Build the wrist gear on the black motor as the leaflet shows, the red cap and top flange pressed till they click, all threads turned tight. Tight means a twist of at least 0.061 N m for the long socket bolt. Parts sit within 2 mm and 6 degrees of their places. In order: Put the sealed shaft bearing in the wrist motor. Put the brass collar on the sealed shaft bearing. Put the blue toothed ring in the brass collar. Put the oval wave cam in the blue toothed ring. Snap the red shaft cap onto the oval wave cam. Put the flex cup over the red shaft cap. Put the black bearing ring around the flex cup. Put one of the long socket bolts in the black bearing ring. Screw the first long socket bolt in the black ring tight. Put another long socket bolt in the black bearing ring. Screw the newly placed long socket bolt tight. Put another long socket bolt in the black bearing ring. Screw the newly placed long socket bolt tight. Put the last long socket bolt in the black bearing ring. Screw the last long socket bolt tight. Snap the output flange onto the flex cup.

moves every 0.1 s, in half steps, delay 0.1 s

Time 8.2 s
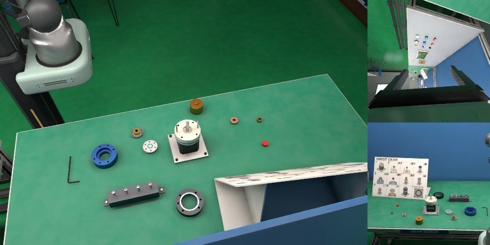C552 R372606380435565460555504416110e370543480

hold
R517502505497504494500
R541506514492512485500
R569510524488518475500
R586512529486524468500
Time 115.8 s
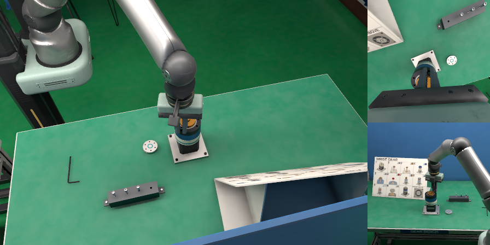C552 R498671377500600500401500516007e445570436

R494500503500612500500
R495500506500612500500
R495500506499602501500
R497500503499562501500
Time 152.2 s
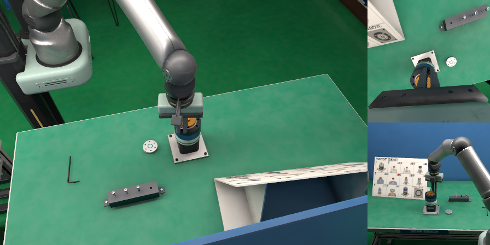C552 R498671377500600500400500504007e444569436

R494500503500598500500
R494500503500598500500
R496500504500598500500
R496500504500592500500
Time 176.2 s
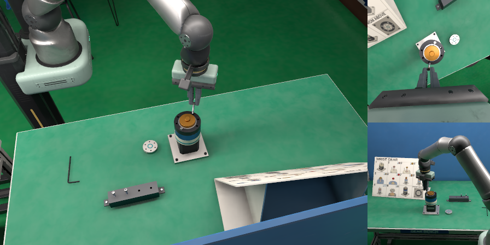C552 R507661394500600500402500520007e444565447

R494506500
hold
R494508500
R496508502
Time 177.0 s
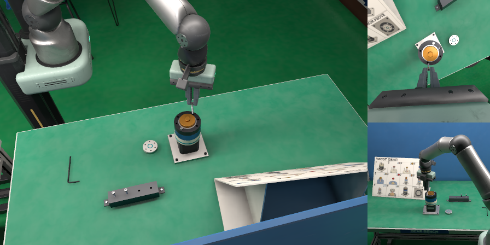C552 R506661394501600499402501520007e443564447

R500508506
R499508507
R500508506
R500508506
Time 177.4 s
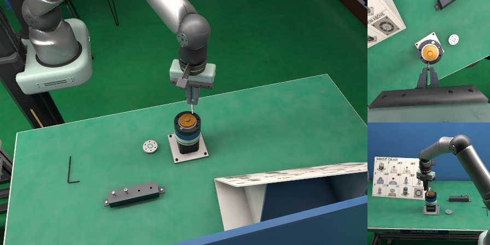C552 R506661395500600499402501520007e443563448

R503506506
hold
R503508503
R504508501
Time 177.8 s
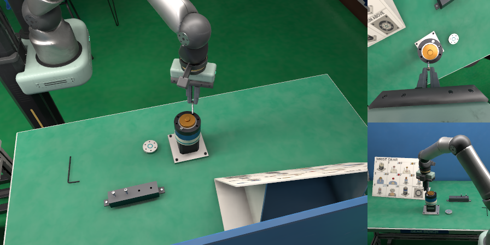C552 R506661395500600499402500521007e443564448

hold
R504508501
R504506498
R504508498
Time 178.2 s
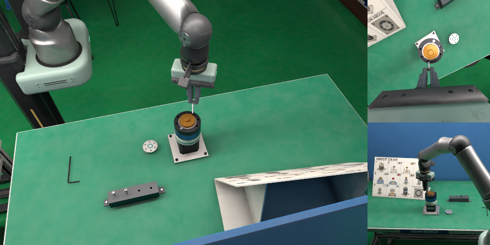C552 R507661395500600499402500521007e444564448

hold
R504506498
R503506497
R501508496
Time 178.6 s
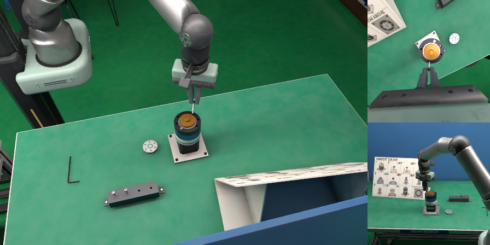C552 R507661395500600500402500520007e444565447

R501508496
R501506496
R501506496
hold
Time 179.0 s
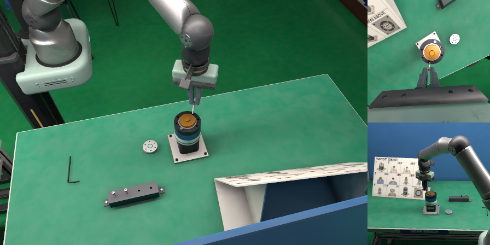C552 R507661394500600500402500520007e444565447

R500508497
R497506497
hold
R497508497
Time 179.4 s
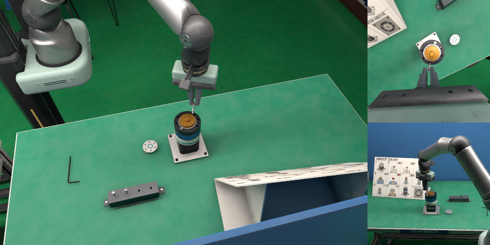C552 R507661394500600500402500520007e444565447

R496508499
R494506500
hold
R496508502
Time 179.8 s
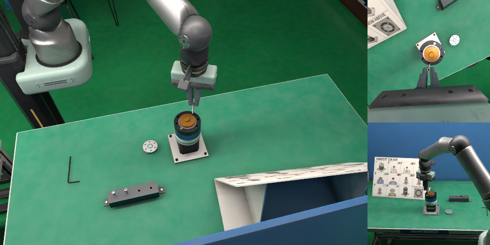C552 R507661394500600500402501520007e444564447

R496508504
hold
R497506503
R496508504
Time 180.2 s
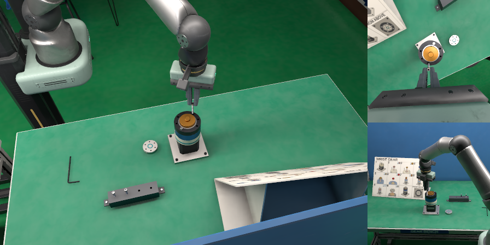C552 R506661394501600499402501520007e443564447

R497508506
R497508506
R497508506
R500508506
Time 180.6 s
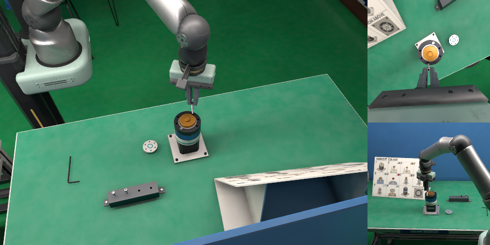C552 R506661394501600499402501520007e443564447

R500508506
R500508506
R503506506
hold
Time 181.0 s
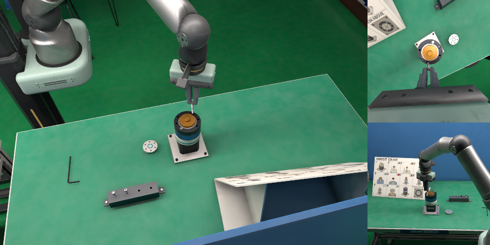C552 R506661395500600499402501520007e443564448

R503508503
R503508503
hold
R504508501
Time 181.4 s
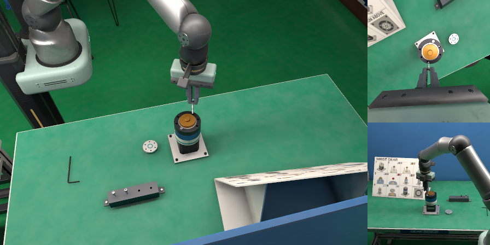C552 R506661395500600499402500521007e443564448

R506508500
R504508498
R503506497
R501506496
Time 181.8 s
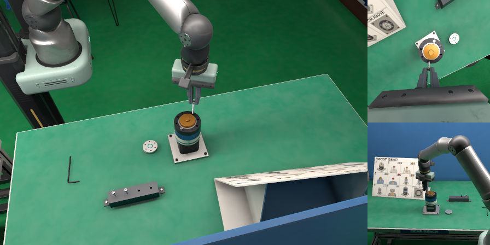C552 R507661395500600500402500520007e444564447

R500508494
hold
R498506496
R497506500
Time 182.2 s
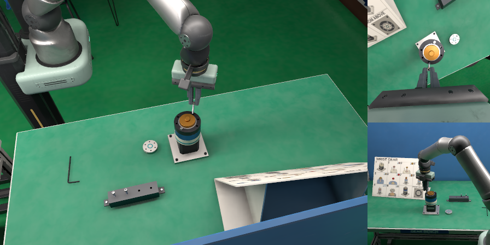C552 R507661394500600500402500520007e444565447

R496508502
R497506503500504500500
hold
R499508501501496501500
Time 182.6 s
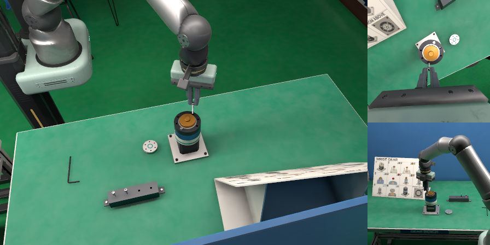C552 R507661394501600499402501522007e443564447

R500508503501492501500
hold
R500508503501502501500
R499508504501506501500
